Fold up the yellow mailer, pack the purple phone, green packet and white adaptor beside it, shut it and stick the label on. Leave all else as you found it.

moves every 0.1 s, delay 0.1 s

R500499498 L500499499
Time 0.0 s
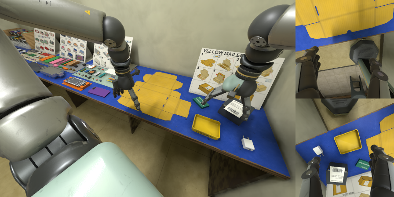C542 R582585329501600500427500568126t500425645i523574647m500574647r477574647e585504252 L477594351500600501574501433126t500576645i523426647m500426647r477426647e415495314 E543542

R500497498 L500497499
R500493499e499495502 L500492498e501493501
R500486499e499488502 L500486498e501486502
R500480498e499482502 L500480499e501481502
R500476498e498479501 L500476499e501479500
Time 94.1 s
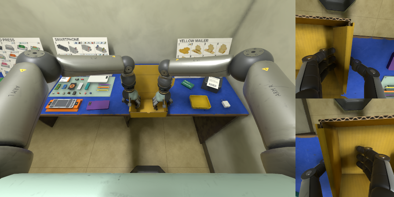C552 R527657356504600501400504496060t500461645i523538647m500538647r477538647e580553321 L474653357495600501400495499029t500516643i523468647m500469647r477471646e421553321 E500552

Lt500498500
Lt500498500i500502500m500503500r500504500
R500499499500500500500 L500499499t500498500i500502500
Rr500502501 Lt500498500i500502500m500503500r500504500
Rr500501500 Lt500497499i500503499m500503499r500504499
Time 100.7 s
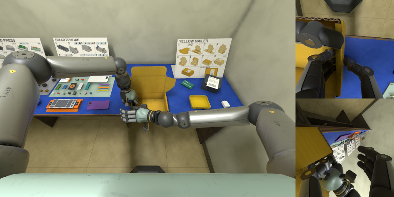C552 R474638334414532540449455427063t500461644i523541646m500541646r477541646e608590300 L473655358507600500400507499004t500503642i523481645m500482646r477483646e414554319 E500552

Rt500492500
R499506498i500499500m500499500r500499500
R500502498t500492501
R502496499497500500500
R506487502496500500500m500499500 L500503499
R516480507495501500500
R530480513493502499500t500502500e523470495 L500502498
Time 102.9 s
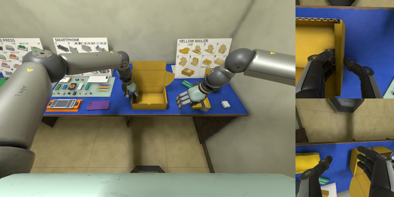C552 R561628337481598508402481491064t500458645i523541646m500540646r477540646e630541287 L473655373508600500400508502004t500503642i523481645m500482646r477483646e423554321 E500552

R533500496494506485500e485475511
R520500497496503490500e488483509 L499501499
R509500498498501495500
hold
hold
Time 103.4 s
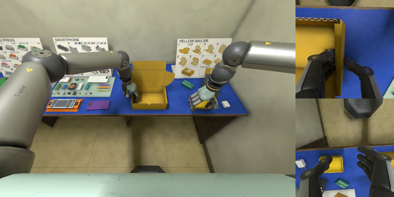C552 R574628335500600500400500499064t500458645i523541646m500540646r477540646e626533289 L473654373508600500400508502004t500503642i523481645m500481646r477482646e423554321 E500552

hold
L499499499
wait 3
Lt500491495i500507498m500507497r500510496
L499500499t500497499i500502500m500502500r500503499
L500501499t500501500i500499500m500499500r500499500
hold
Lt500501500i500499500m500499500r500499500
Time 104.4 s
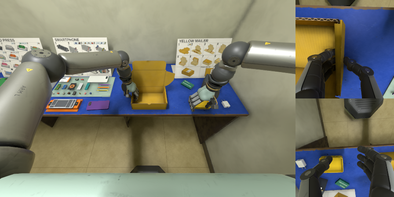C552 R574628335500600500400500499064t500458645i523541646m500540646r477540646e626533289 L473654373507600500400507502007t500504643i523479646m500480647r477481646e423554321 E500552

Lt500501500i500499500
Lt500503500i500497500m500497500r500497500
Lt500512500i500493500m500493500r500493500
Lt500521501i500489501m500490500r500490500
Lt500522502i500487501m500488500r500489500
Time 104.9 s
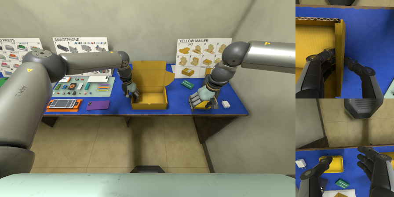C552 R574628335500600500400500499064t500458645i523541646m500540646r477540646e626533289 L473655373507600500400507502018t500511643i523475646m500476647r477476647e424554321 E500552

Lt500519501i500487500m500488500r500488500
Lt500515501i500487500m500488500r500488500
Lt500514500i500487500m500488500r500488500
Lt500511500
Lt500507500i500496500m500496500r500496500
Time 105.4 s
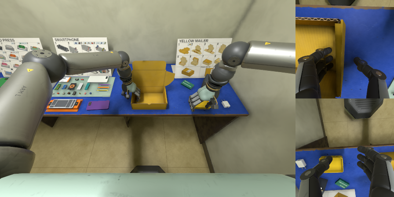C552 R574628335500600500400500499064t500458645i523541646m500540646r477540646e626533289 L473655373507600500400507502061t500537645i523455647m500458647r477459647e424554321 E500552

Li500500499m500499500r500499500
Li500502500m500502500r500501500
L499498499i500502500r500502500
L499496499i500503500m500503500r500503500
L499489499i500503500m500503500
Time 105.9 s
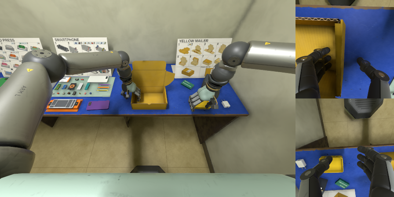C552 R574628335500600500400500499064t500458645i523541646m500540646r477540646e626533289 L473654373507600500400507502066t500541645i523455646m500457647r477458647e423554321 E500552

L498481498i500503500
L496469498500500501500i500503500
L491461497i500503500
L479463495500499501500e486475494
L466472493499498501500e478474490
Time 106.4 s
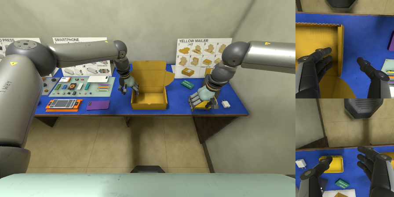C552 R574628335500600500400500499064t500458645i523541646m500540646r477540646e626533289 L469638372506600500400506501064t500541645i523459646m500459647r477459647e418544319 E500552

L455485491499498501500e473483488
L449495489499498502500e468493486
L447504488500498502500e467500485
L447508488500497502500e468503484
L447510488500497502500e470504483
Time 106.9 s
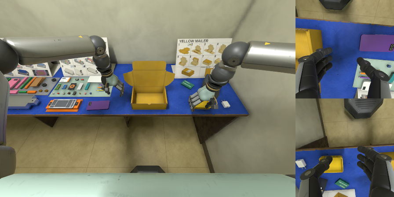C552 R574628335500600500400500499064t500458645i523541646m500540646r477540646e627533289 L442637366503600500400503497064t500541645i523459646m500459647r477459647e400539310 E500552

L448510489500498502500
L450509488500498502500
L454508489500498502500
L467506492
L478504495500499501500
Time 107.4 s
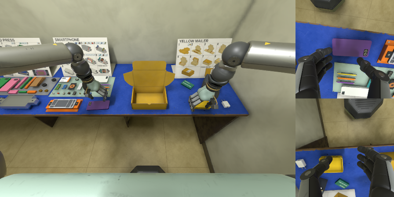C552 R575628335500600500400500499064t500458645i523541646m500540646r477540646e627533289 L418642361501600500400501493064t500541645i523459646m500459647r477460647e386542301 E500552

L490501497
hold
hold
hold
hold
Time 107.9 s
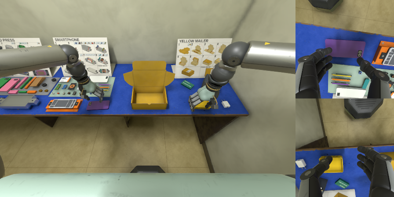C552 R574628335500600500400500499064t500458645i523541646m500540646r477540646e627533289 L415642361500600500400500493064t500541645i523459646m500459647r477460647e385542300 E500552

hold
R500499499 L499499499
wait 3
Lt500504500i500497500m500497500r500497500
Lt500508500i500493500m500493500r500493500
Lt500511500i500490500m500490500r500490500
Lt500512500i500489500m500489500r500489500
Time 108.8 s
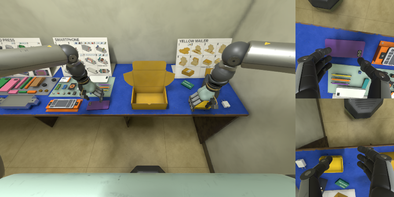C552 R574628335500600500400500499064t500458645i523541646m500540646r477540646e627533289 L415642361500600500400500493073t500546645i523455646m500455647r477455647e385542300 E500552

Lt500512500i500489500m500489500r500489500
Lt500513500i500488500m500489500r500488500
Lt500512500i500488500m500488500r500488500
Lt500512500i500489500m500488500r500489500
Lt500510500i500489500m500491500r500489499
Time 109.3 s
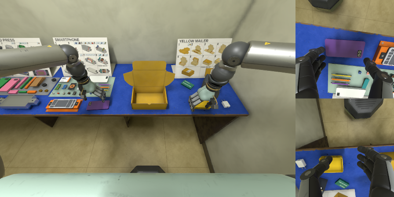C552 R574628335500600500400500499064t500458645i523541646m500540646r477540646e627533289 L415642361500600500400500493108t500563645i523437647m500437647r477437647e385542300 E500552

Lt500511499i500492500m500491499r500489499
Lt500506500i500501500m500500499r500500499
L500504499t500499500i500503500m500502500r500503500
L501512499t500501500i500499500m500499500r500501500
L501523499500499500500t500504499i500493499m500493499r500494499
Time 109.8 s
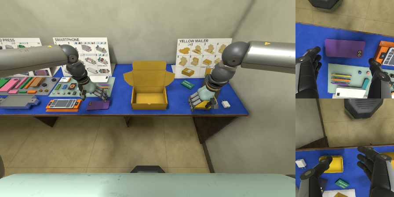C552 R574628335500600500400500499064t500458645i523541646m500540646r477540646e627533289 L415643361500600500400500493123t500572645i523432647m500431647r477431646e385543300 E500552

L500532498t500509497i500490497m500491497r500491497e507515508
L500532498t500510495i500490495m500490495r500490495e506514507
L500526498t500511494i500489494m500489494r500489494e506512506
L501516498t500512492i500489493m500489493r500488493e504509504
L500508498t500513491i500488492m500488492r500488492
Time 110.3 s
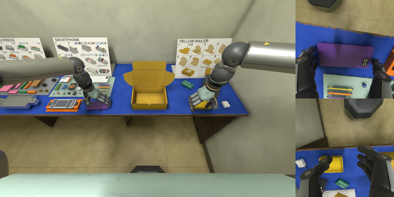C552 R574628335500600500400500499064t500458645i523541646m500540646r477540646e627533289 L415658360500600500400500492126t500584640i523417641m500417641r477417641e387550303 E500552

L500502499t500509493
hold
hold
hold
Lt500499501i500499499m500501500r500501501
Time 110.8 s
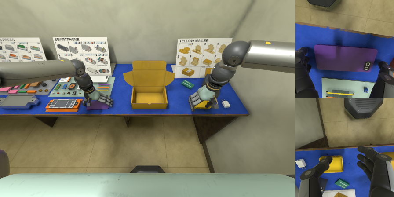C552 R574627335500600500400500499064t500458645i523541646m500540646r477540646e627533289 L415659360500600500400500492126t500594633i523407634m500407634r477407634e387550303 E500552

Lt500495504i500503502m500504503r500505504
Lt500492506i500507504m500507505r500508506
Lt500490508i500510507m500510507r500511508
Lt500488507i500511507m500511507r500512507
Lt500493504i500511507m500511507r500506504
Lt500496502i500505503m500505503r500506503
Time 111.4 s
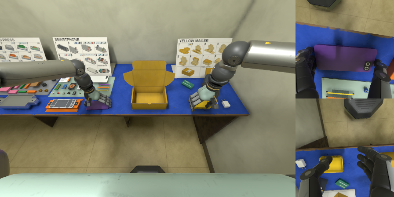C552 R574627335500600500400500499064t500458645i523541646m500540646r477540646e627533289 L415659360500600500400500492126t500583640i523419642m500419643r477419642e387550303 E500552

Lt500498501i500499500m500501500r500501501
Lt500491504i500502500m500503500r500504501
Lt500484507i500505502m500506502r500506502
Lt500481508i500508503m500508504r500509504
L501495499m500509504
L501489499r500510504
L506479500t500484506
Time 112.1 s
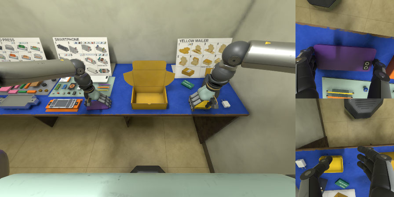C552 R574627335500600500400500499064t500458645i523541646m500540646r477540646e627533289 L415657360500600500400500492126t500579643i523420643m500421643r477421644e387549302 E500552

L514471500t500484506i500508504m500508504
L527469501500501500500t500507498i500500501m500498500r500498500
L539472502500502500500i500498500r500496499
L531481502500502500500
L513493500
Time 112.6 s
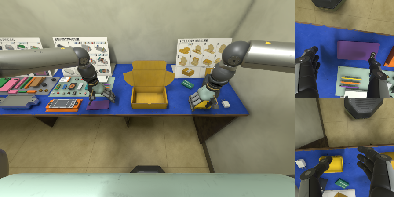C552 R574628335500600500400500499064t500458645i523541646m500540646r477540646e626533289 L429644362500600500400500494126t500576645i523425646m500424645r477425646e391543305 E500552

hold
hold
L496500499t500503498i500497499m500498499r500497499
L493501498t500506496i500494497m500494497r500494497
L488502498500499500500t500509494i500491494m500491494r500491494
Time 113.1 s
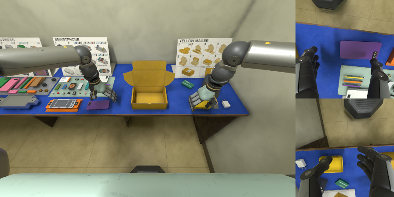C552 R574627335500600500400500499064t500458645i523541646m500540646r477540646e627533289 L428644361500600500400500494126t500579643i523422645m500422644r477422644e391543305 E500552

L482503498t500511493i500489493m500489493r500489493
L479504498500499500500t500512492i500489492m500489492r500489492
L478505497
L480506497500499500500
L484507498
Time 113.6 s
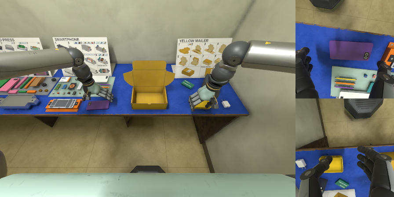C552 R574627335500600500400500499064t500458645i523541646m500540646r477540646e627533289 L417647361500600500400500492126t500593634i523409635m500409635r477409635e386545301 E500552

L490509499
L495511499
L499512499
L500513499
L500513499
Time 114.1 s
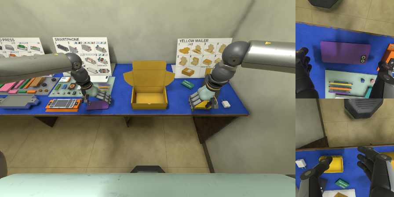C552 R574627335500600500400500499064t500458645i523541646m500540646r477540646e627533289 L415653361500600500400500492126t500594634i523408635m500408635r477409635e386548301 E500552

L500512499
L501512498
L501510499
L500507499
L500504499e503500503
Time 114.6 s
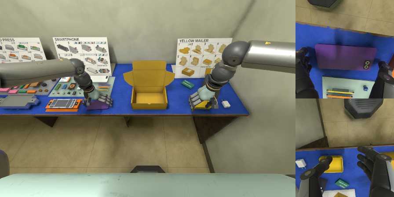C552 R574627335500600500400500499064t500458645i523541646m500540646r477540646e627533289 L415659361500600500400500492126t500594634i523408635m500408635r477409635e387551302 E500552

L500502499
hold
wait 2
Lt500493505i500504503m500503503r500503503
Lt500489507i500507505m500507505r500507505
Lt500487509i500510507m500510507r500510507
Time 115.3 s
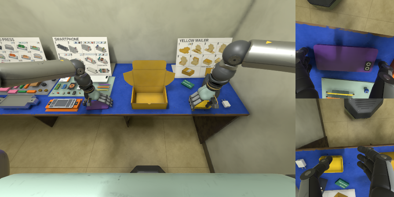C552 R574627335500600500400500499064t500458645i523541646m500540646r477540646e627533289 L415659361500600500400500492126t500591635i523410636m500410636r477410636e387550303 E500552

Lt500493504i500511507m500511507r500511507
Lt500498501i500507505m500507505r500507505
Lt500495502i500500499m500500499r500499499
Lt500487506i500502500m500502500r500501500
Lt500479509i500506502m500506502r500506502
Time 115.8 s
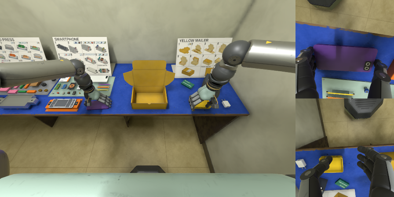C552 R574627335500600500400500499064t500458645i523541646m500540646r477540646e627533289 L415659361500600500400500492126t500583640i523418642m500418642r477418642e387550303 E500552

Lt500480508i500507503m500507503
Lt500480507i500510504m500509504r500509504
Li500510505m500510505r500510504
hold
hold
hold
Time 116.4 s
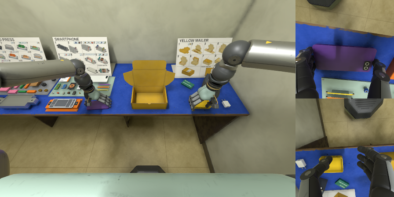C552 R574627335500600500400500499064t500458645i523541646m500540646r477540646e627533289 L415659361500600500400500492126t500581642i523418642m500418642r477418641e387550303 E500552

L500498499
L500494499
L501486499
L503478499
L510472499
L520471500
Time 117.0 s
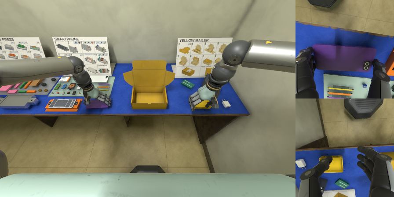C552 R575627335500600500400500499064t500458645i523541646m500540646r477540646e627533289 L416653360500600500400500492126t500580642i523418642m500418642r477418641e386547301 E500552

L531473502
L539476502
L544478502e523488516
L544479502e526489517
L544479502e528491517
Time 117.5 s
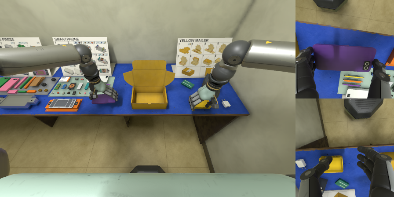C552 R574627335500600500400500499064t500458645i523541646m500540646r477540646e627533289 L435640362500600500400500492126t500580642i523418642m500418642r477418641e395541308 E500552

L545481501e531487516
L544487502500501500500e536484516
L546491504500502500500
L548494505500502500500
L547496504500502500500
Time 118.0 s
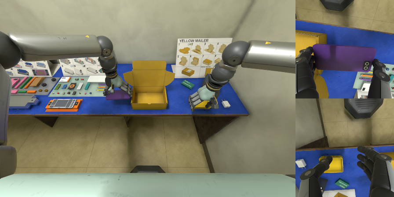C552 R574627335500600500400500499064t500458645i523541646m500540646r477540646e626533289 L459633364500600500400500494126t500580642i523418642m500418642r477418641e413536316 E500552

L548497504500503499500
L548497505500503499500t500482507i500511504m500510504
L547497506501502500500e547501509
L547499506501502500500e550502507
L544501507
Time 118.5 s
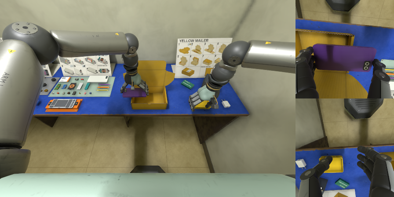C552 R574627335500600500400500499064t500458645i523541646m500540646r477540646e626533289 L486632368500600500400500498126t500581642i523418642m500418642r477418642e437537321 E500552

L540504508
L530504507
L519502504
L507500501
hold
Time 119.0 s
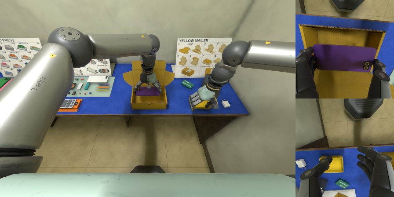C552 R574627335500600500400500499064t500458645i523541646m500540646r477540646e626533289 L502634371500600500400500499126t500581642i523418642m500418642r477418642e452540321 E500552

hold
hold
hold
L498499499
hold
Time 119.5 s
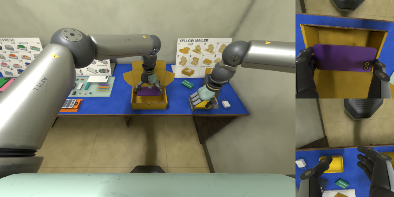C552 R574627335500600500400500499064t500458645i523541646m500540646r477540646e626533289 L503634372500600500400500499126t500581642i523418642m500418642r477418642e452540322 E500552

hold
hold
L500507499
L501517499
L502532499
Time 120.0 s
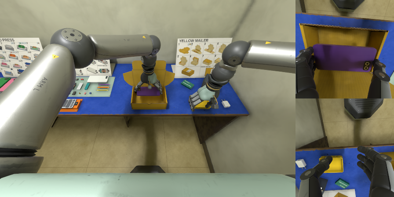C552 R574627335500600500400500499064t500458645i523541646m500540646r477540646e626533289 L502637372500600500400500499126t500581642i523418642m500418642r477418642e453543322 E500552

L502543499
L501542498
L499534498
L499521498
L499510498
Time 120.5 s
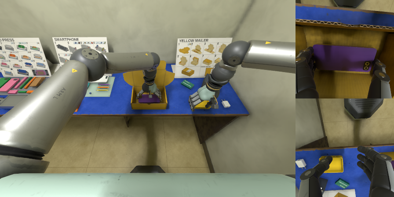C552 R574627335500600500400500499064t500458645i523541646m500540646r477540646e626533289 L503657372500600500400500499126t500581642i523418642m500418642r477418642e457556322 E500552

L499502499
hold
hold
L499501499t500487505i500508503m500506502r500507503
Lt500496502i500503501m500502501r500502501
Lt500501500i500499500m500499500r500499500
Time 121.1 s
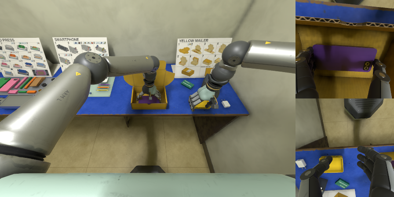C552 R574627335500600500400500499064t500458645i523541646m500540646r477540646e626533289 L503659372500600500400500499126t500584641i523417641m500417641r477417641e457557322 E500552

Li500499500m500499500
Lt500500499i500499499m500499499r500499499
Li500499499r500499499
Lt500502498i500497497m500497497r500497497
Lt500507495i500494496m500494496r500493495
Lt500508495r500494496
Lt500505497i500497499m500498499r500497499
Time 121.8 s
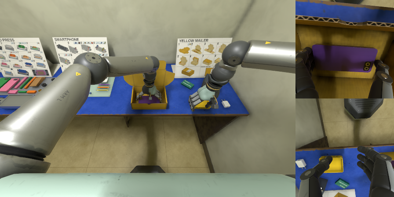C552 R574627335500600500400500499064t500458645i523541646m500540646r477540646e626533289 L503659372500600500400500499126t500588637i523412637m500412637r477411637e457557322 E500552

Li500500501
Li500501501r500501501
hold
L499498499
hold
L499498498
hold
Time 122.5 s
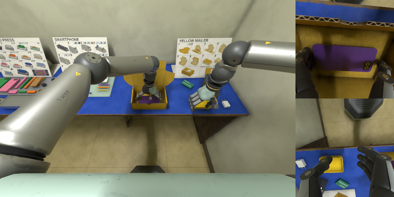C552 R574627335500600500400500499064t500458645i523541646m500540646r477540646e626533289 L503659372500600500400500499126t500591635i523412638m500412638r477411637e457557322 E500552

L498497499
L498495499
L499488499e502492500
L499482499e501487500
L499481499
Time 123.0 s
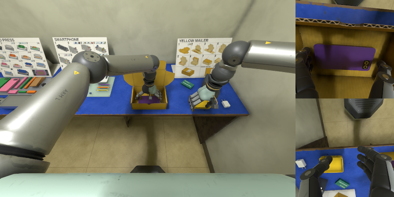C552 R574628335500600500400500499064t500458645i523541646m500540646r477540646e626533289 L503656372500600500400500499126t500591635i523412638m500412638r477411637e456553322 E500552

L499485498
L499491499
hold
L499499498
hold
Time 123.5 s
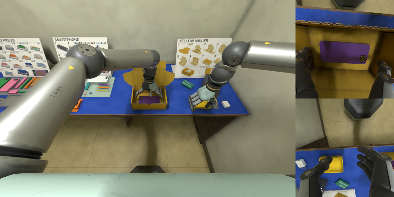C552 R574628335500600500400500499064t500458645i523541646m500540646r477540646e626533289 L503651372500600500400500499126t500591635i523412638m500412638r477411637e455551322 E500552

L499497499t500497502i500503502m500502501r500503502
L499490499t500494504i500506504m500505503r500506504
L498482498t500491506i500509506m500508506r500509506
L493472496t500489507i500511507m500510507r500511507
L485466492t500488506i500512505m500511506r500512505
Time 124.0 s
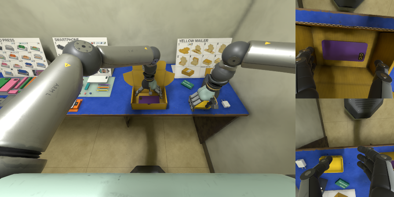C552 R574628335500600500400500499064t500458645i523541646m500540646r477540646e626533289 L502644371500600500400500499126t500583641i523420643m500419643r477419643e452546322 E500552

L472470486t500488504i500512503m500512504r500512503
L460479479t500491502i500511501m500512502r500511501
L452488475i500510500m500510501r500509501e446485494
L449492474t500499500i500510500m500509500r500509500
L449493473t500498500i500510500m500509500r500510500
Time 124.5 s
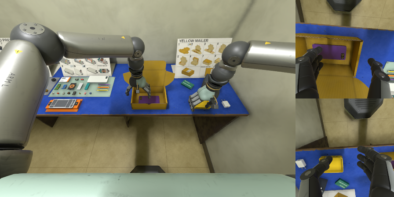C552 R574627335500600500400500499064t500458645i523541646m500540646r477540646e626533289 L482633361500600501400500499117t500571645i523438647m500436647r477437646e426536320 E500552

L449493472t500495500i500510500m500510500r500511500
L448494472t500491500i500511500m500511500r500511500e453489480
L448494473t500489500i500511500m500511500r500511500e457484476
L449493473t500489500i500511500m500511500r500511500e458490474
L449493473t500489500i500511500m500511500r500511500e457496471
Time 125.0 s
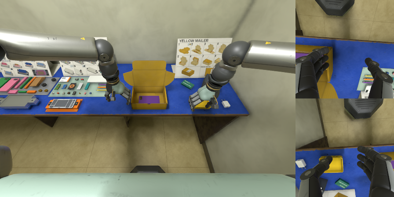C552 R574627335500600500400500499064t500458645i523541646m500540646r477540646e626533289 L455630347500600501400500499090t500560645i523454646m500452647r477453646e398530307 E500552

L450494474t500489500i500512500m500512500r500511500e459499469
L455495476t500489500i500505500m500511500r500510500
L466495482t500489500i500505500m500505500r500505500
L479497488499500501500t500488500i500504500m500504500r500504500
L491498494t500489500i500503500
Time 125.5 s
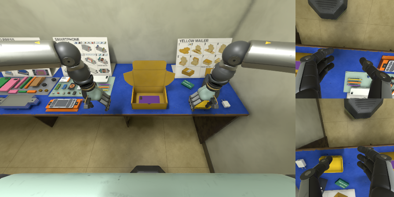C552 R575627335500600500400500499064t500458645i523541646m500540646r477540646e627533289 L434628336500600501400500499063t500545645i523465647m500465647r477465646e381531293 E500552

L498499498t500490500
Lt500498500i500502500m500503500r500502500
Lt500493498i500505499m500506499r500505499
Lt500497500i500501500m500501500r500501500
Lt500496499i500501500m500501500r500501500
